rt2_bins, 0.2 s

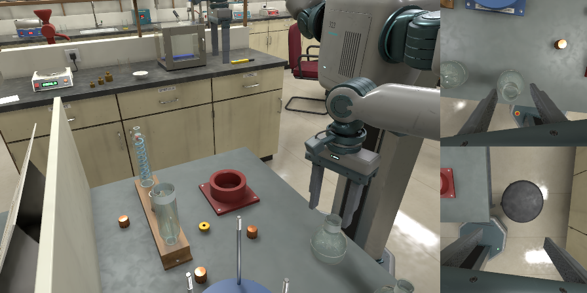R 419 -310 1137, 0 0 -100, 0 -100 0, 128. L 374 364 934, 0 0 -100, 41 -91 0, 68. Base. Camera 727 760 1381, -23 -84 -50, -96 28 -3

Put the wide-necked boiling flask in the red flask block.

0 128 128 128 128 128 128 0 124 130 114 127 128 128 120 128 128 128
